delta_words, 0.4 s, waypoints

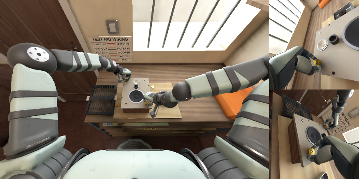R 78 514 253, -1 100 0, -60 0 80, 9, tips 12 25 104, 14 57 105, 6 36 59, -8 34 54. L -58 515 448, -1 100 -1, -76 -1 -65, 10, tips 14 -23 104, 13 -54 105, 5 -36 59, -8 -34 53. Base. Head 0 55. Camera 637, 0 82 57, 100 0 0

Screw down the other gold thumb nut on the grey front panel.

R left 2 cw 33 close 9t502512497i501487496m500500497r500500497 L right 0 cw 33 tipright 1 close 10t499487497i502513496m500500496r500500498
